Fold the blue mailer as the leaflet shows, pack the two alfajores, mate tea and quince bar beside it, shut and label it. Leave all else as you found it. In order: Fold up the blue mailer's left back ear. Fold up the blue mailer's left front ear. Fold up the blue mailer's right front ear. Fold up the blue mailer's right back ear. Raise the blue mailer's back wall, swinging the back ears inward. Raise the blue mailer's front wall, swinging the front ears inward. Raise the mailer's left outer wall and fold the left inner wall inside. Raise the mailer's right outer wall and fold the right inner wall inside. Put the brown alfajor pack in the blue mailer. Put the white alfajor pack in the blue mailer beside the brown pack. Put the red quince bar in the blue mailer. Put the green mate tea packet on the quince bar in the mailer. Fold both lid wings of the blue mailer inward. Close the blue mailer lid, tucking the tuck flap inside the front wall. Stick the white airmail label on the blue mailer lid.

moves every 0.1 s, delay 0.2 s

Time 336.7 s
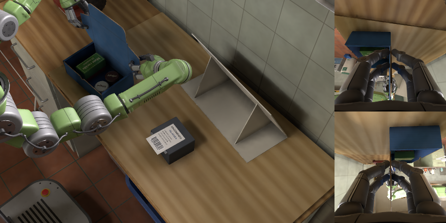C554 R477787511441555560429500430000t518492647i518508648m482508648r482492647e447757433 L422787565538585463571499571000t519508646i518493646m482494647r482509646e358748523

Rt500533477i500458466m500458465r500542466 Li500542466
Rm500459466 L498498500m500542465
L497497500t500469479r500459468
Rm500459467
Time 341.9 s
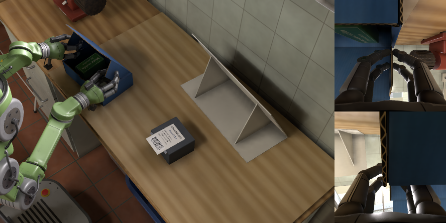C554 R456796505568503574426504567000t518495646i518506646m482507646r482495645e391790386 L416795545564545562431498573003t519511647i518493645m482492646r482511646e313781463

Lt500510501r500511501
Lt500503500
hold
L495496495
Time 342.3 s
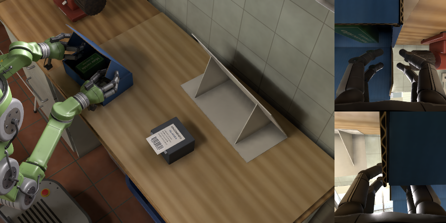C554 R456796505568503574426504567000t518495646i518506646m482507646r482495645e391790386 L416795545564544562431498573037t519528647i518475647m482474646r482526647e313781463

L485489486
L478484479
L476483477
L477485480
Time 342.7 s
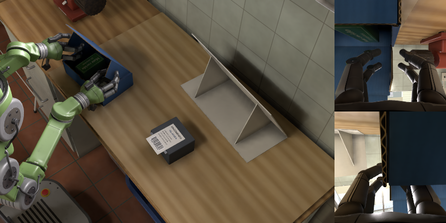C554 R456796505568503574426504567000t518495646i518506646m482507646r482495645e391790385 L413793542564545562431498573040t519528647i518472647m482472646r482528647e310780461

L478488485
L479491499
L479494516
L484490527
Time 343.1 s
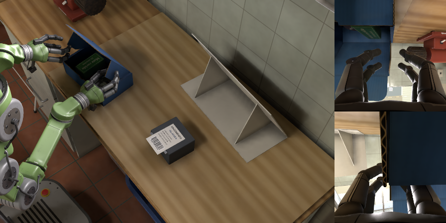C554 R456796505568503574426504567000t518495646i518506646m482507646r482495645e391790386 L403786534564545562431498573040t519528647i518472647m482472646r482528647e299775455

L492481530
L503470530
L513460527
L520453524
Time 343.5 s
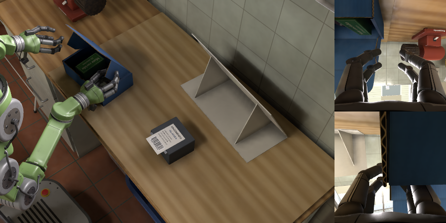C554 R456796505568503574426504567000t518495646i518506646m482507646r482495645e391790386 L397781543565544562431498573040t519528647i518472647m482472646r482528647e306774450

L522450522
L522450521500502502500
L520453521501504504500
L518461515505508507500
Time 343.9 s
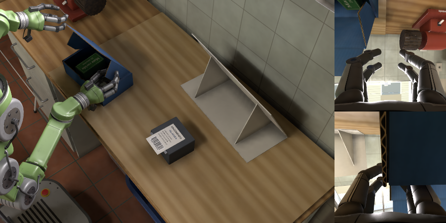C554 R456796505568503574426504567000t518495646i518506646m482507646r482495645e391790386 L404763554565545562431498573040t519528647i518472647m482472646r482528647e320774465

L516473506509514511500
L516483495513518513500
L518491485516519513500
L520496478517518513500
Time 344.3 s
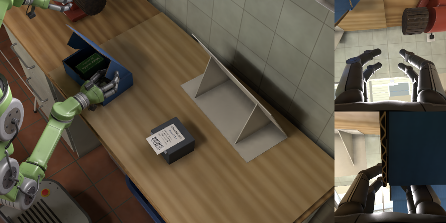C554 R456796505568503574426504567000t518495646i518506646m482507646r482495645e391790385 L412747561567548557442486580040t519528647i518472647m482472646r482528647e333767480

L521499474516518514500
L521499473514517516500
L522499473512517519500
L521500475510516521500
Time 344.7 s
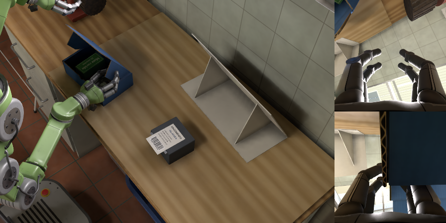C554 R456796505568503574426504567000t518495646i518506646m482507646r482495645e391790385 L421744553572549549471457585040t519528647i518472647m482472646r482528647e336766482

L518502478508516522500
L515504481505515523500
L514506482503513524500
L513508483501513525500
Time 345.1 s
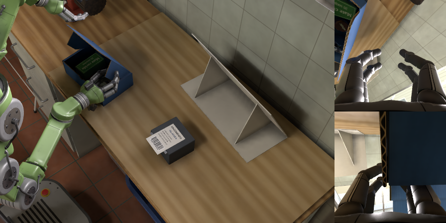C554 R456796505568503574426504567000t518495646i518506646m482507646r482495645e391790385 L430745541564566540512440579040t519528647i518472647m482472646r482528647e347757486

L513510483500513525500
Re500499500 L513509483500513525500e540486510
L512509484500513524500
L506510485501511518500
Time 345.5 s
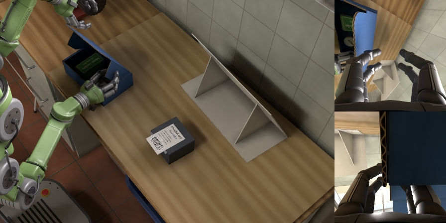C554 R456796505568503574426504568000t518495646i518506646m482507646r482495645e391790386 L435749535546583532543448574040t519528647i518472647m482472646r482528647e356749488

L493512484501505508500
Rm500457465r500539469 L485514484500501502500
Re500500500 L483516486498500502500e488511493
L487520489495500505500m500500501e492504497
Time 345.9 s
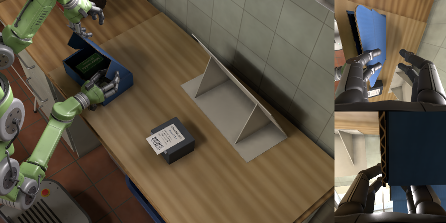C554 R456796505567503574426503567000t518495646i518506646m482507646r482495645e391789385 L437754528527592527565461565040t519528647i518472647m482472646r482528647e364746488

L491523492492500508500m500499501e497499500
Re500501501 L495525495491500510500e501493503
L498527499489500511500i500497501m500498501
L501528502490500510500m500496501
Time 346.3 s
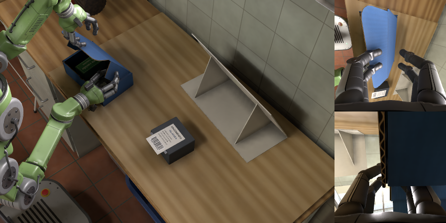C554 R456796505567503574426504567000t518495646i518506646m482506646r482495645e391789385 L431762523521595521567470568038t519528647i518474646m482474646r482528647e360748486

L504527505493500507500i500496501
L507525508493500507500i500496501m500496501
L508521509490500510500i500496501m500496501
L507514508490500509500m500497501
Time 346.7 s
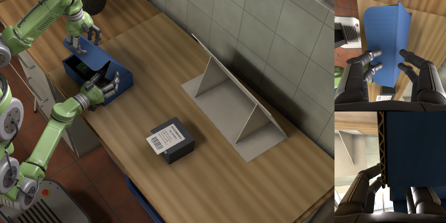C554 R456796505568503574426504567000t518495646i518506646m482506646r482495645e391790385 L432772523508599508570489570038t519528647i518473646m482474646r482528647e364744489

L503507504
L500503501499499501500i500501500
Li500502500m500501500
Lm500502500
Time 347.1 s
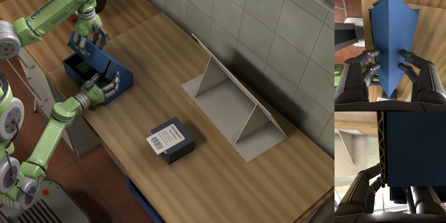C554 R456796505568503574426504567000t518495646i518506646m482506646r482494645e391790385 L434778525496600495571506570043t519528647i518469647m482469647r482528647e371738495

Li500503500m500503500
Li500503500m500503500
Rt500517490i500477487m500475485r500522487 Lt500494499i500509498m500509498r500492498
Rt500501500i500499500m500499500r500501500 Li500510498m500510498r500490498
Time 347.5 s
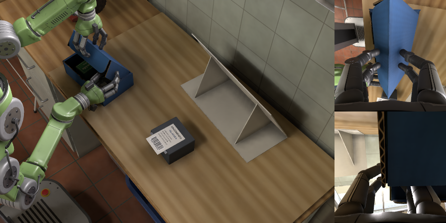C554 R456796505568503574426504567000t518495646i518506646m482506646r482494645e391790385 L434778525496600496570506571043t519528647i518469647m482469647r482528647e371738495

Rt500499500i500501500m500501500r500499500 Lr500491498
Rt500499500i500501500m500501500r500499500 Li500507498m500507498
Rt500499499i500501499m500501499r500499499
Rt500498499i500502499m500502499r500498499 Li500506499
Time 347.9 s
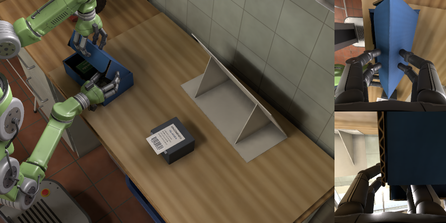C554 R456796505568503574426503567000t518492647i518508646m482508647r482492646e391789385 L434778525496600496570506571038t519526646i518472646m482472646r482526646e371739495

Rt500491500i500509500m500508500r500491500 Lm500506499
Rt500486500i500513501m500512501r500487501
Rt500490501i500510501r500490501
Rm500506500
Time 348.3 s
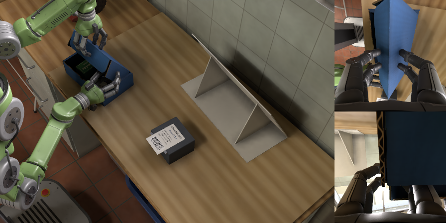C554 R456796505567503574426503567011t518486646i518513646m482513646r482487646e391789385 L434778525496600496570506571038t519526646i518472646m482472646r482526646e371739495

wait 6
Lt500495499
hold
R494499494
R485499484
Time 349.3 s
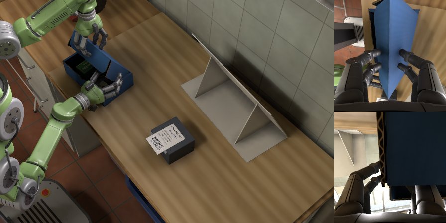C554 R456796505567503574426503567026t518479647i518521647m482521646r482479647e391789385 L434778525496600496570506571038t519526646i518472646m482472646r482526646e371739495

R478498476
R477498473
R486498475
R502498478
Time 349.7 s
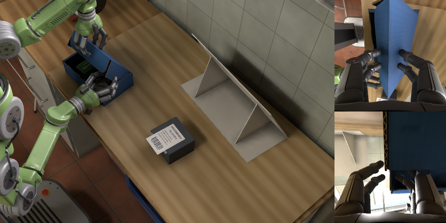C554 R451796499567503574426503567026t518479647i518521647m482521646r482479647e390788378 L434778526496600496570506571037t519526646i518472646m482472646r482525646e371739495

R516496480 L497503498502500498500
R526494482500499502500 L492508494507500493500
R526491486501498504500 L489511491509500491500
R516487494502497505500 L491508492507500493500r500495499
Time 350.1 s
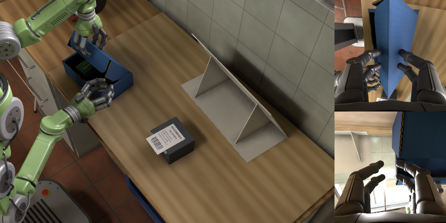C554 R451795490567503574426503567026t518479647i518521647m482521646r482479647e386785370 L434779525497600497570504571037t519525646i518472646m482473646r482525646e370740494

R509486500502496506500 L494506495504500495500
R507487502502496506500e494480511 L496506497503500496500r500494499
R508487502502496507500 L497506498503500497500
R508485502502496507500e494527511 L496506497503500497500t500496499
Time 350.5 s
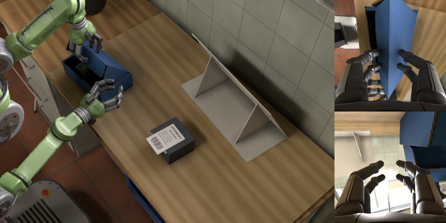C554 R459790486563507577423496564026t518479647i518521647m482521646r482479647e378778374 L431782522508599508570489570036t519525646i518473646m482473646r482525646e362751489

R508483503502495508500 L495507497504500496500r500495499
R507466514502489514500 L493511494507500493500
R511444522502486521500 L492513493510500490500t500498499i500506498
R513443523499490526500e538505550 L491517492511499489500
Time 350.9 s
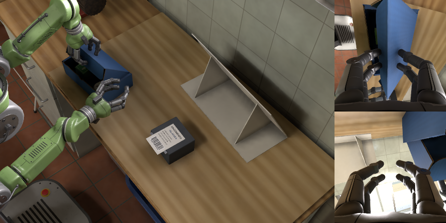C554 R464789485563511577424487564026t518479647i518521647m482521646r482479647e376779377 L430784521514598513570481569034t519524646i518473646m482473646r482523646e359758486

R515449520494497528500 L491518492511499488500
R515455520491502527500 L492519493512500488500i500505499
R513456519490505525500 L493519494512500489500i500504499
R507471512493505516500 L495512497508500493500
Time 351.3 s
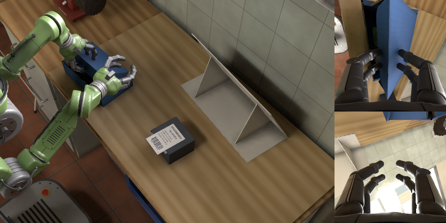C554 R470765496544534583428458555026t518479647i518521647m482521646r482479647e396780402 L427790518531590530563457564034t519525646i518474646m482474646r482524646e343775478

R502488504 L498505499
hold
R499500499500500500500 L499501500
R500499499499500502500 L499501500499500500500i500504499m500504499r500496499
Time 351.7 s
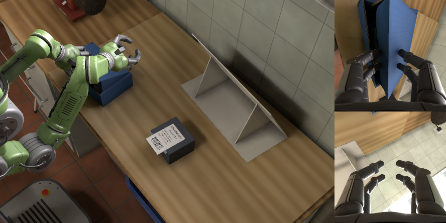C554 R473755500540548578440450562026t518479647i518521647m482521646r482479647e404774410 L426794517538584538559446559035t519524645i518474646m482474646r482524646e337779475

R506490501497503510500 L495502496496500504500t500499500i500501500m500501500r500498500
R513480501495507519500 L491503491492500509500t500501500i500499500m500499500r500501500
R519485486496506524500 L490504490489500511500i500499500m500499500
R523498468500503526500e528481501 L491504491489500511500t500500499i500499500m500499500r500499500
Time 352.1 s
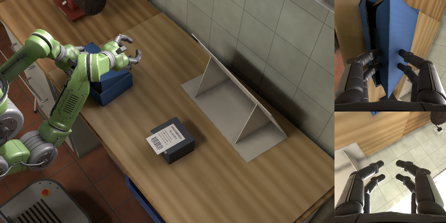C554 R474754500538552576444447564026t518479647i518521647m482521646r482479647e407771412 L425795516537586536560448561036t519526646i518474646m482473646r482526646e337779475

R524506458505499526500 L493505492489500512500
R523506455510495525500e526494485 L496507495488500512500r500498500e509489504
R522506453512490523500 L498511497488500512500r500497499
R523505452514488520500 L499512499489500512500
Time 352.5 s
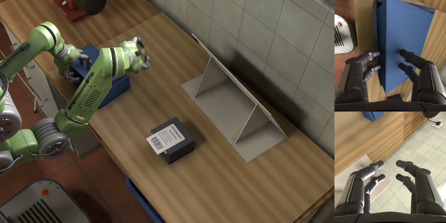C554 R483752490520564575470432566026t518479647i518521647m482521646r482479647e419761414 L421797513522595522567469567039t519527645i518472646m482471646r482529647e342772477

R521507451513490512500 L499511500492500508500r500495499
R517511451511493504500 L498507500496500504500r500495499
R507520452507497501500
R499529454504500502500 L498499499r500496499
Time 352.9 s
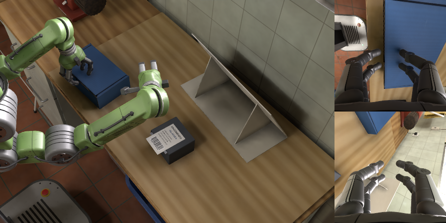C554 R492755470492550586483414548026t518479647i518521647m482521646r482479647e429758406 L421802511507599507570490570039t519527645i518472646m482471646r482529646e348767481

R496535455501504504500 L499491502
R498536455499507505500 L501482506t500501501r500501500
R501536456497507505500 L502481516499500500500t500502501i500499500m500499500r500504501
R502537456497507505500 L503486525498500501500t500502501r500505501
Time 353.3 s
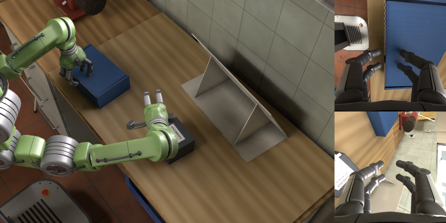C554 R494768446491543590488410542026t518479647i518521647m482521646r482479647e425762398 L420800512506600506571491570039t519527645i518472646m482471646r482525645e350764482

R501538456498505504500 L503490532498500502500
R498539456499502503500 L502492536499500502500t500501500
R496539458501498501500 L502493537499500502500
R494538461502496500500 L502493537498500502500
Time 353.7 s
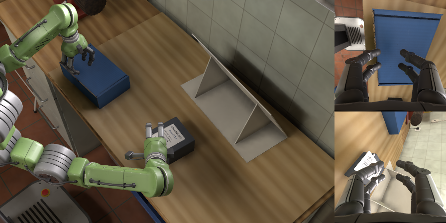C554 R495784427496545589498411545026t518479647i518521647m482521646r482479647e425764392 L422794523504600503571495571042t519529646i518471646m482471646r482529646e356759489

R495525474502497500500 L502493537498500502500
L502493536499500501500
L500495524
L498498510500500500500
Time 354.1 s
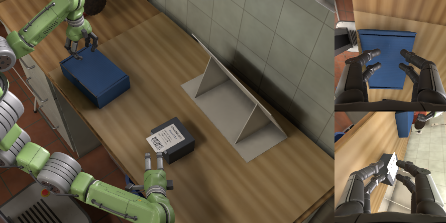C554 R494797413492541591497409541026t518479647i518521647m482521646r482479647e428765388 L424792539500600500571500571043t519529646i518471646m482470646r482529646e364753499

hold
R498499499
L499499498
hold
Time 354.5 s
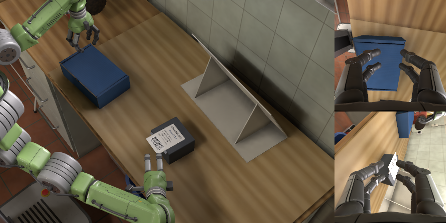C554 R494797414492542590497409542026t518479647i518521647m482521646r482479647e428764388 L424791543500600499571501570043t519529646i518471646m482470646r482529646e364752500

L499500500
L499501501
R498499501
hold
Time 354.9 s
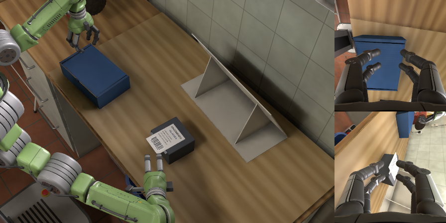C554 R494797414492542590497409542026t518479647i518521647m482521646r482479647e428765388 L424791543500600500571500570043t519529646i518471646m482470646r482529646e364753500

L499499499
hold
R499502503t500498499i500502500m500502500r500498500
R499508510
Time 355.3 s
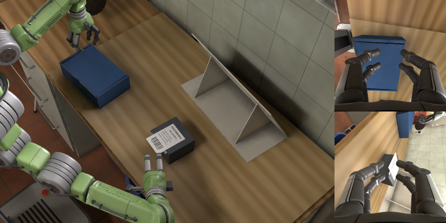C554 R494797414492542590497409542026t518479647i518521647m482521646r482479647e428765388 L424791543500600500571500571043t519529646i518471646m482470646r482529646e365753500

R498513516500499500500r500498500
R498515518500498499500
R498511518
R498505518
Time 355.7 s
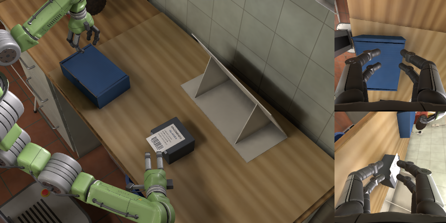C554 R494801419491542590496409542030t518477646i518523647m482523647r482478647e427769390 L424791543500600500571500571043t519529646i518471646m482470646r482529646e365753500

R497501518
R496499519
R496499515
R498499508
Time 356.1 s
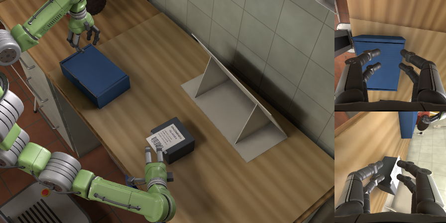C554 R494804426491542590495409542030t518477646i518523647m482523647r482477647e426771392 L424791543500600500571500571043t519529646i518471646m482470646r482529646e365753500

hold
hold
hold
hold
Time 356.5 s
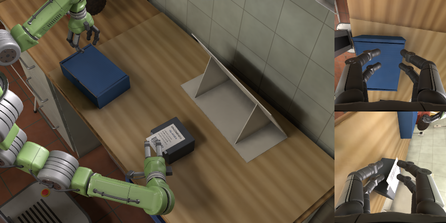C554 R493804430491542590495409542030t518477646i518523647m482523647r482477647e425772394 L424791543500600500571500571043t519529646i518471646m482470646r482529646e365753500

hold
R497498500
hold
hold
R499499500
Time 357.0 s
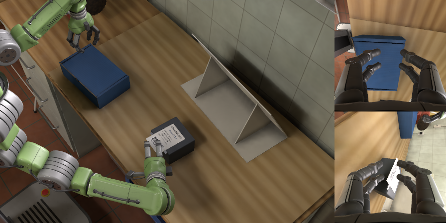C554 R493804430491542590495409542030t518477646i518523647m482523647r482477647e424772394 L424791543500600500571500571043t519529646i518471646m482470646r482529646e365753500

hold
Rt500501500i500497500m500498500r500503500
Rt500504500i500495500m500495500r500505500
Ri500495500r500505500
Rt500504500i500495500m500495500r500505500
Rt500504500i500495500m500495500r500505500
Rt500504501i500495500m500495500r500505500
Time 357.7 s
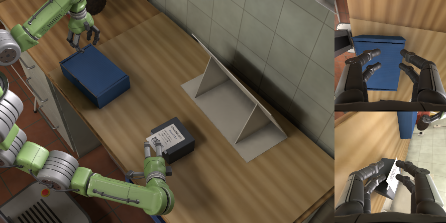C554 R493804430491542590495409542023t518480646i518519647m482520647r482481647e424772394 L424791543500600500571500571043t519529646i518471646m482470646r482529646e365753500

Rt500504501i500495500m500495500r500505500
Rt500504500i500495500m500495500r500505500
Rt500506500i500495500m500495500r500505500
Rt500506500i500494500m500495500r500506500
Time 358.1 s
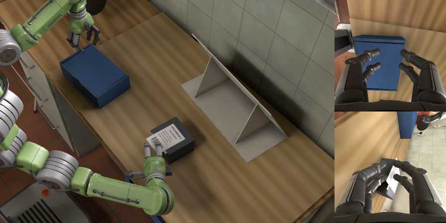C554 R493804430491542590495409542013t518484647i518514647m482514647r482487647e424772394 L424791543500600500571500571043t519529646i518471646m482470646r482529646e365753500

Rt500505500i500494500m500495500r500506500
Rt500506500i500495500m500495500r500505500
Rt500502499i500497499m500497499r500503499
Rt500505497i500493496m500493496r500508496
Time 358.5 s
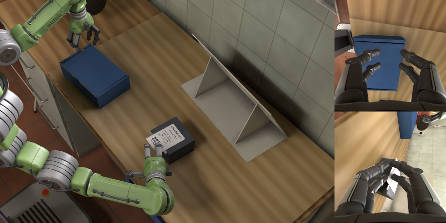C554 R493804430491542590495409542000t518491647i518507647m482509647r482493647e424772394 L424791543500600500571500571043t519529646i518471646m482470646r482529646e365753500

Ri500492495m500492495r500508495
Rt500502499i500496498m500495498r500504498
Rt500502499r500503498
R499498499 L498499499t500499500i500501500m500502500r500499500
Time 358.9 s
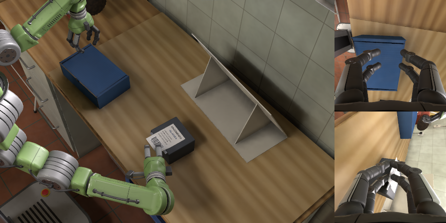C554 R493804430491542590495409542000t518493646i518505646m482508646r482495646e424772394 L424791543500600500571500571043t519529646i518471646m482470646r482529646e365753500

R499489498 L494499497500502500500t500493500i500507500m500508500r500493500
R499478497e501497500 L489499494500503499500t500489500i500511500m500511500r500489500e491499494
R499472496m500496498e502499499 L491499495t500497500i500505499m500505499r500495499e492498494
R499470498 L495499497500501500500t500487496i500520494m500520493r500480494
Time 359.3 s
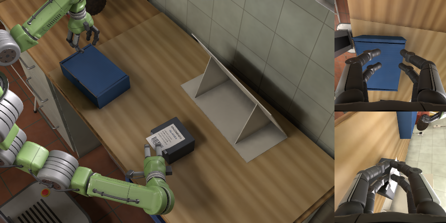C554 R493801430491542590495409542000t518493646i518506646m482508647r482494646e424771394 L423791542500600500572500569036t519526646i518474646m482474647r482526646e362753499

R502469510501500501500 Lt500497500i500502500m500503500r500498500
R505469525502499502500 Lt500493499i500509498m500509498r500491498
R507468537503499502500 Lt500484493i500522490m500522490r500478490
R508466544504499502500 Lt500500501i500500501m500500501r500500501
